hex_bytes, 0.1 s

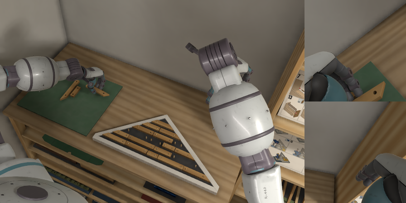R 266 823 728, 0 100 0, 78 0 62, 119, tips 21 -14 152, 30 130 154, 6 130 155. L -243 1326 1156, -1 100 -1, -53 -1 -85, 19, tips 22 -38 153, 34 -78 155, 9 -77 155. Base. Camera 1391, 3 78 63, 100 -3 0

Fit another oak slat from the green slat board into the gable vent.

80080080080080080000080080080080080080080080080087B8167C58037F991FF72800800800800800800800800800800800800
